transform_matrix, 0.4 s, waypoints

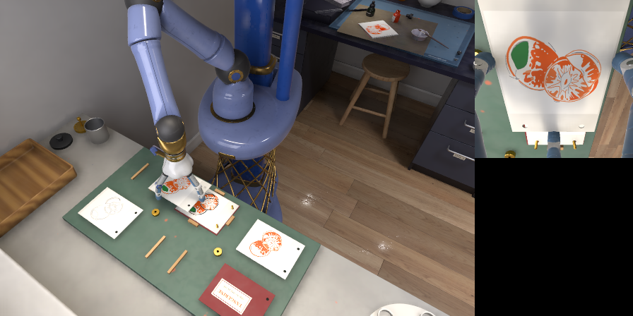R 393 -49 66, 0 2 -100, -71 70 1, 137, tips 0 -77 147, 66 38 147, -66 38 147. Base. Camera 965 325 949, -63 -21 -75, -33 95 0
matrix: -0.701 -0.713 -0.003 0.393 -0.713 0.701 0.016 -0.049 -0.009 0.013 -1.000 0.066; gripper: 0.137; thumb: 0.000 -0.077 0.147; index: 0.066 0.038 0.147; middle: -0.066 0.038 0.147
base: 0.000 0.000 0.000

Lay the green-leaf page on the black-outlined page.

matrix: -0.702 -0.712 0.001 0.411 -0.712 0.701 0.032 0.036 -0.024 0.022 -0.999 0.057; gripper: 0.122; thumb: 0.000 -0.073 0.148; index: 0.062 0.034 0.149; middle: -0.062 0.036 0.149
